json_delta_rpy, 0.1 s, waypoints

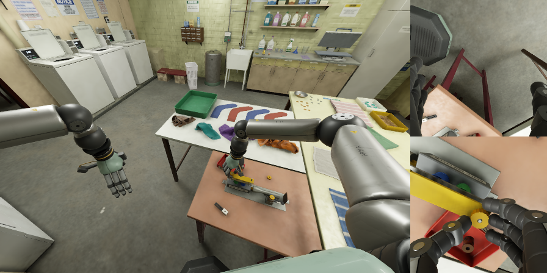R 527 -231 986, 0 0 -100, -5 100 0, 19, tips 0 -18 144, 23 13 145, 0 19 146, -23 15 145. L 497 283 1133, 1 0 -100, 97 26 1, 126, tips 0 76 145, 23 -74 147, 0 -74 147, -23 -74 147. Base. Camera 138 -14 1656, 72 -12 -69, -16 -99 0

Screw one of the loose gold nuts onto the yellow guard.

{"right": {"position": {"x": 0.4, "y": 1.9, "z": 0.1}, "rotation": {"roll": -0.1, "pitch": 0.0, "yaw": -31.4}, "grip": 0.04, "thumb": {"thumb_x": 0.0, "thumb_y": 7.6, "thumb_z": -2.8}, "index": {"index_x": 0.0, "index_y": -0.7, "index_z": 0.0}, "middle": {"middle_x": 0.0, "middle_y": -6.1, "middle_z": -1.8}, "ring": {"ring_x": 0.0, "ring_y": -0.8, "ring_z": -0.5}}, "left": {"position": {"x": -0.2, "y": 1.0, "z": -0.1}, "rotation": {"roll": 0.0, "pitch": 0.0, "yaw": -0.9}}, "base": {"forward": -0.2, "left": -0.4, "turn_left": 0.0}}
